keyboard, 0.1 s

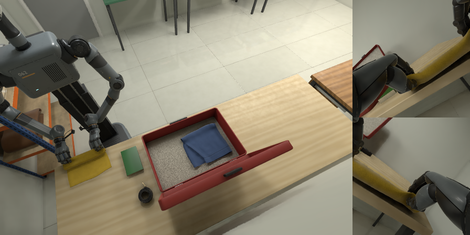R -767 1128 384, 26 76 -59, 30 -65 -70, 7, tips 17 37 122, 25 59 124, 6 61 123, -14 58 121. L -589 1134 468, 26 78 -57, -31 63 71, 7, tips 19 -37 123, 25 -60 125, 6 -62 124, -13 -57 121. Base. Camera 1172, -3 85 53, 100 4 0

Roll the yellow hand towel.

R> d1 r2 s2 i2 j1 x7 thumb 0 1 -1 index 0 0 -1 L> d1 r2 s2 i2 j1 x7 thumb -1 1 0
